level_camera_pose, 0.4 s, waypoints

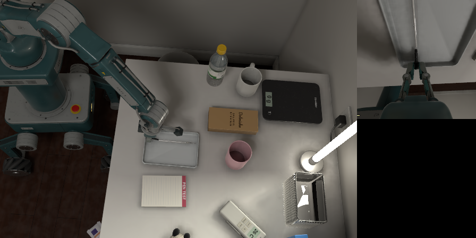R -67 1209 449, -12 99 0, -9 -1 -100, 9. Base. Camera 1239, 3 92 39, 100 -3 0
R483802362488599500491499400009 B500500500

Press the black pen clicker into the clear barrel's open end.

R483803362489599500492499400000
